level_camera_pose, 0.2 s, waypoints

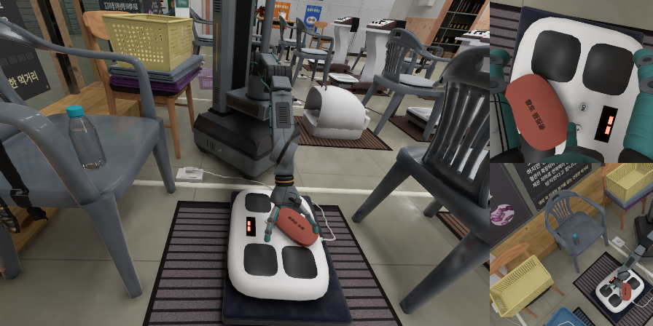R 184 574 471, 13 88 -46, -94 26 23, 142, tips 0 -91 141, 80 46 141, -79 46 141. Camera 799, 5 57 82, 100 -9 0
R546644368513588454406526523142t500500500i500500500m500500500

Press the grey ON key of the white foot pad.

R540645362512583446407528522142
